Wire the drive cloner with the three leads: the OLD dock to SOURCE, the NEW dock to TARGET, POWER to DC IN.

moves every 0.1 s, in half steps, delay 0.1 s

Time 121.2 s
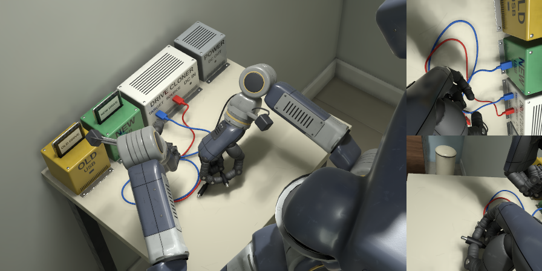C551 R491769431511593465404501473001t517535606i519556608m506544567r490542559l478540554e567749417 L459748449519530593516405528010t518471606i518435608m506457574r490459566l478461560e473731339

R503492516488540492500i501495498m500500497l500501498
R504492520487544490500
R505492522485546489500m500501499r500501498e507500489
R503492526485548489500
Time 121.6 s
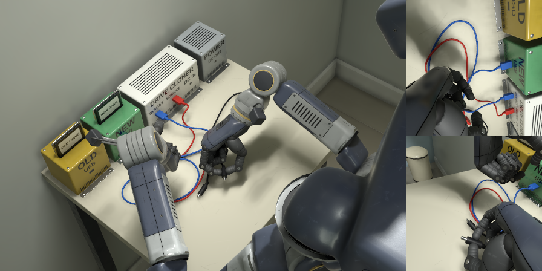C551 R491767435504588452401509508001t518535606i519556608m506545563r490542557l478541552e570750415 L459748449519530593516405528010t518471606i518435608m506457574r490459566l478461560e473731339

R503494529485548489500
R504494533484548487500
R506494535484548487500
R504494536487548488500
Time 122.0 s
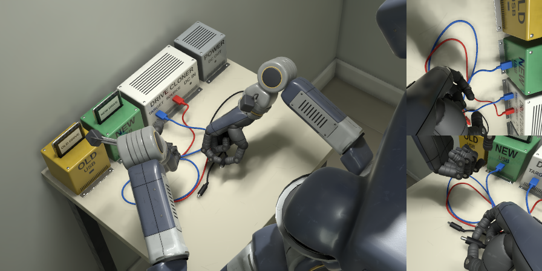C551 R491765442492582443411520541001t518535606i519556608m506545563r490543556l478541552e571750413 L459748449519530593516405528010t518471606i518435608m506457574r490459566l478461560e473731339

R504496536488546489500
R502496537487546490500e483492489
R504496539485546489500
R504496539485546489500
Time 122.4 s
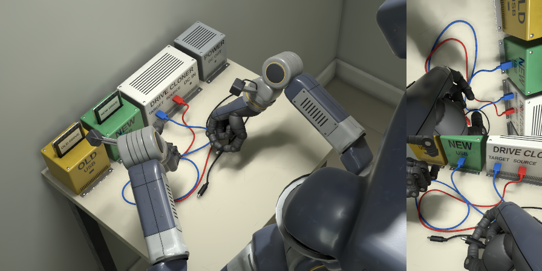C551 R491764450478577440432533566001t518535606i519556608m506545563r490543556l478541552e568749411 L459748449519530593516405528010t518471606i518435608m506457574r490459566l478461560e473732339

R504496541485546489500
R503498544487546488500
R502498543487546488500
R502500540485546489500
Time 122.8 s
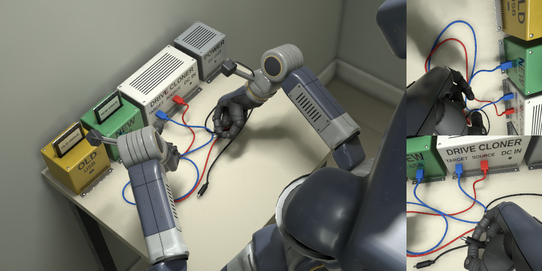C551 R491764458466573441458544579001t518535606i519556608m506545563r490543556l478541552e564747411 L459748449519530593516405528010t518471606i518435608m506457574r490459566l478461560e473732339

R501500541485546489500
R502500543487546488500
R501500541488546489500
R501500541487546490500e459470501
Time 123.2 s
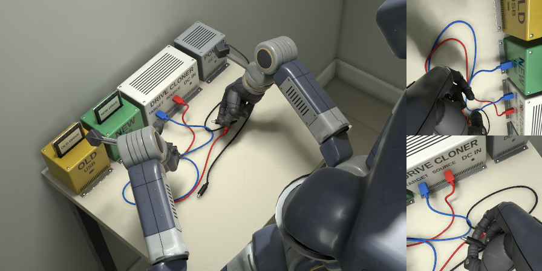C551 R490764468452571448491555583001t518535606i519556608m506545563r490543556l478541552e557743410 L459748449519530593516405528010t518471606i518435608m506457574r490459566l478461560e473732339

R499502540485548489500
R498502541484550487500
R497504539485548489500
R495504541488544489500
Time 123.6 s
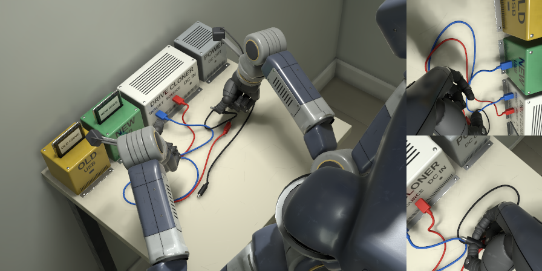C551 R488765478440570461529565571001t518535606i519556608m506545563r490543556l478541551e546735412 L459748449519530593516405528010t518471606i518435608m506457574r490459566l478461560e473731339

R493508545489538491500
R489510549491530492500
R485514547493518495500
R485514541497510497500
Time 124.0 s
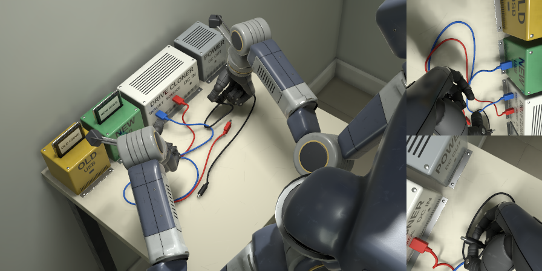C551 R486767488437571470547567558001t518535606i519556608m506545563r490543556l478541551e540730417 L459748449519530593516405528010t518471606i518435608m506457574r490459566l478461560e473731339

R490512529500504500500
R494506515
R498504504
R500500500
